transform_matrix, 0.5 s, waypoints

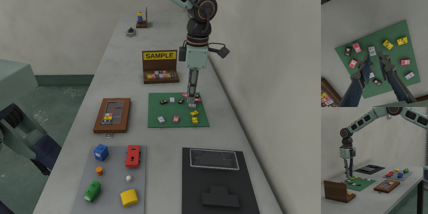R 575 327 858, -1 0 -100, 22 -98 0, 21. Camera 661 -300 1272, -24 76 -60, 95 30 0
matrix: 0.975 0.220 -0.010 0.575 0.220 -0.975 -0.002 0.327 -0.010 -0.001 -1.000 0.858; gripper: 0.021

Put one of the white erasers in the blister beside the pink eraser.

matrix: 0.980 0.199 0.002 0.583 0.199 -0.980 0.003 0.333 0.002 -0.002 -1.000 0.839
